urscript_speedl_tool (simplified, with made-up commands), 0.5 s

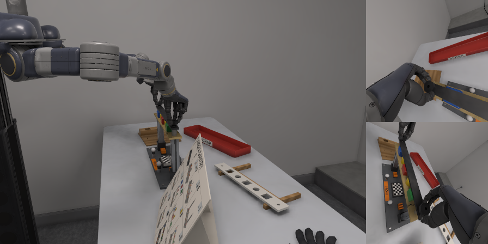R -42 317 1078, 0 100 0, 50 0 87, 27, tips 15 24 124, 24 66 125, 6 66 125, -10 42 56, -22 42 51. L -129 315 1417, 0 100 0, -50 0 -87, 28, tips 15 -25 124, 24 -67 125, 7 -68 125, -10 -42 56, -22 -41 51. Base. Camera 1340, -1 29 96, 100 2 0

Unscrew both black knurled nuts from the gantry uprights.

right: speedl(in_tool([-0.001, 0.002, -0.001, -0.01, -0.01, -1.42]), a=5)
right: rq_move(222)
right: set_thumb([0.000, 0.000, 0.000])
right: set_index([0.000, 0.000, 0.000])
right: set_middle([0.000, 0.000, 0.000])
right: set_ring([-0.002, 0.002, -0.002])
right: set_little([0.000, 0.000, 0.000])
left: speedl(in_tool([-0.001, 0.001, 0.001, -0.01, -0.01, -1.42]), a=5)
left: rq_move(221)
left: set_thumb([0.000, 0.000, 0.000])
left: set_index([0.000, 0.000, 0.000])
left: set_middle([0.000, 0.000, 0.000])
left: set_ring([0.000, 0.000, 0.000])
left: set_little([0.000, 0.000, 0.000])
set_base([0.000, 0.000, 0.000])
